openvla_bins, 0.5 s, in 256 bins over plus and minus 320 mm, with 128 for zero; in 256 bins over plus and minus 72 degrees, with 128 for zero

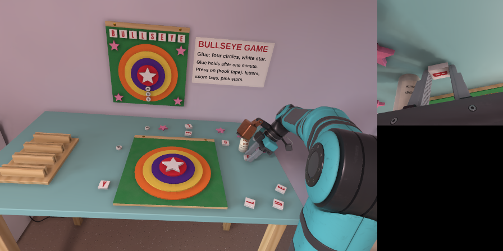R 255 128 957, -57 70 44, -3 52 -86, 31. Camera 600, 8 -85 -52

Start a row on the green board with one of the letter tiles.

115 119 99 98 157 133 1
